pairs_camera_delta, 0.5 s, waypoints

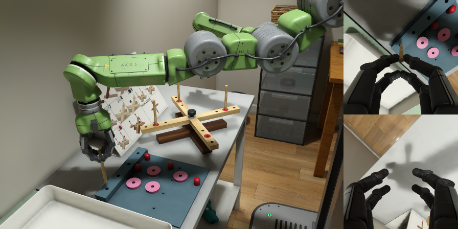R 150 -203 1539, 5 87 49, 41 43 -80, 45, tips 19 -30 147, 18 30 147, -18 30 146, -18 -30 146. L -208 115 894, 5 87 50, 94 -21 27, 5, tips 19 11 146, 18 -10 146, -18 -6 146, -18 5 146. Base. Camera 703, -5 -87 -49

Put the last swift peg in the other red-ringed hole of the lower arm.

R: position x=+0 y=+0 z=+0 rotation rx=-0.1 ry=+0.0 rz=+0.0 grip=+1 index index_x=+0 index_y=+0 index_z=+0 middle middle_x=+0 middle_y=+0 middle_z=+0 ring ring_x=+0 ring_y=-1 ring_z=+0 | L: position x=+166 y=-82 z=+75 rotation rx=+0.8 ry=+15.3 rz=+8.4 grip=-5 thumb thumb_x=+0 thumb_y=-10 thumb_z=-4 index index_x=+0 index_y=+15 index_z=-7 middle middle_x=+0 middle_y=+13 middle_z=-6 ring ring_x=+0 ring_y=-13 ring_z=-6 | base forward=+0 left=+0 turn_left=+0.0
